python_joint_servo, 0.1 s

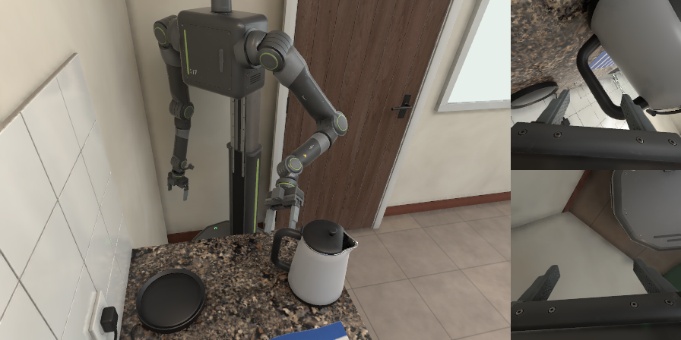R joints -11 5 21 -3 -5 4, 87 -307 600, 10 -9 -99, 5 99 -9, 110. L joints -27 36 114 -20 -33 24, 407 476 1047, 85 33 -42, -6 84 54, 75. Torso joints 939. Camera 993 743 1688, -70 -43 -57, -54 84 4
right.servo_j([-0.189, 0.082, 0.373, -0.053, -0.083, 0.071])
right.gripper.move(0.110)
left.servo_j([-0.463, 0.620, 1.990, -0.341, -0.580, 0.413])
left.gripper.move(0.075)
torso.move(0.939)

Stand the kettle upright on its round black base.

right.servo_j([-0.188, 0.082, 0.371, -0.054, -0.082, 0.071])
left.servo_j([-0.456, 0.608, 1.969, -0.339, -0.567, 0.385])
